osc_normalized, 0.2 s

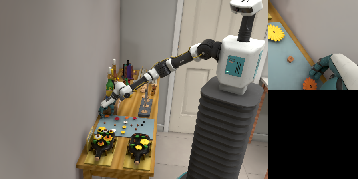R 276 -732 18, 0 0 -100, 77 -63 0, 45, tips 14 17 124, 23 77 126, 6 77 125, -10 40 66, -22 39 60. Base. Camera 1440 233 977, -75 -48 -45, -55 83 4

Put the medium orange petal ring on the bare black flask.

[0.000, -0.004, -0.005, 0.000, 0.000, 0.000, 0.06, 0.000, 0.000, 0.000, 0.000, 0.000, 0.000, 0.000, 0.000, 0.000, 0.000, 0.000, 0.000, 0.000, 0.000, 0.000, 0.000, 0.000, 0.000]
